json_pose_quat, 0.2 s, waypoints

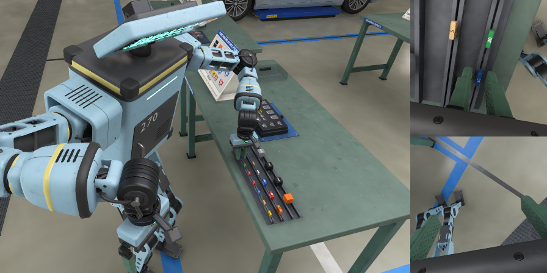R 372 -425 332, 0 0 -100, 0 -100 0, 110. L 343 262 34, 0 0 -100, -73 -69 0, 19. Base. Camera 633 -694 952, -34 69 -64, 88 47 4
{"right": {"position": [0.372, -0.425, 0.332], "rotation": [0.000, 1.000, 0.000, 0.001], "gripper": 0.110}, "left": {"position": [0.343, 0.262, 0.034], "rotation": [0.001, 0.918, -0.396, 0.000], "gripper": 0.019}, "base": [0.000, 0.000, 0.000]}

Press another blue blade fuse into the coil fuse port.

{"left": {"position": [0.343, 0.262, 0.035], "gripper": 0.000}}
